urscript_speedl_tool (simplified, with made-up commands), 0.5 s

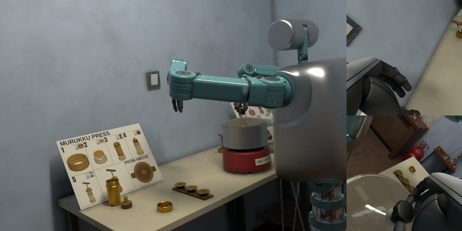R 307 258 1676, 1 100 0, -60 1 -80, 17, tips 16 24 106, 17 68 107, 6 43 70. L 8 201 1616, 0 100 -1, 28 -1 -96, 34, tips 15 -22 125, 24 -72 125, 6 -71 126. Base. Camera 528, -1 14 99, 100 10 0

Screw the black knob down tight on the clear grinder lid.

right: speedl(in_tool([0.004, -0.005, 0.001, 0.01, 0.00, 1.82]), a=5)
right: rq_move(250)
right: set_thumb([0.000, 0.000, 0.000])
right: set_index([0.000, 0.000, 0.000])
right: set_middle([0.000, 0.000, -0.009])
left: speedl(in_tool([0.000, 0.000, 0.000, 0.00, 0.00, 0.00]), a=5)
left: rq_move(164)
left: set_thumb([0.000, 0.000, 0.000])
left: set_index([0.000, 0.000, 0.000])
left: set_middle([0.000, 0.000, 0.000])
set_base([0.000, 0.000, 0.000])
